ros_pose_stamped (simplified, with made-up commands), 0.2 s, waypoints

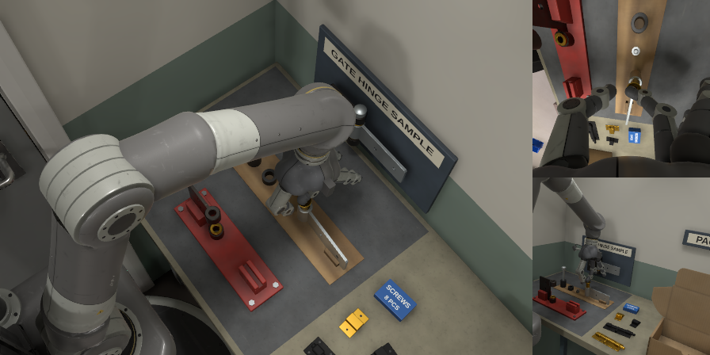R 494 -3 107, -14 0 -99, 99 -1 -14, 13, tips 0 -20 176, 30 125 157, 0 17 178, -30 125 157. Camera 157 -364 1227, 26 35 -90, 79 -61 -1
pose: {position: {x: 0.4942, y: -0.0030, z: 0.1073}, orientation: {x: -0.709, y: -0.702, z: 0.048, w: 0.049}}
gripper: {position: 0.0135}
thumb: {thumb_x: 0.0000, thumb_y: -0.0202, thumb_z: 0.1758}
index: {index_x: 0.0303, index_y: 0.1247, index_z: 0.1568}
middle: {middle_x: 0.0000, middle_y: 0.0166, middle_z: 0.1776}
ring: {ring_x: -0.0303, ring_y: 0.1249, ring_z: 0.1566}

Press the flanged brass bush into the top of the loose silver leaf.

pose: {position: {x: 0.4957, y: -0.0028, z: 0.1072}, orientation: {x: -0.708, y: -0.703, z: 0.050, w: 0.049}}
gripper: {position: 0.0482}
thumb: {thumb_x: 0.0000, thumb_y: -0.0205, thumb_z: 0.1759}
index: {index_x: 0.0303, index_y: 0.1247, index_z: 0.1567}
middle: {middle_x: 0.0000, middle_y: 0.0527, middle_z: 0.1846}
ring: {ring_x: -0.0303, ring_y: 0.1250, ring_z: 0.1565}
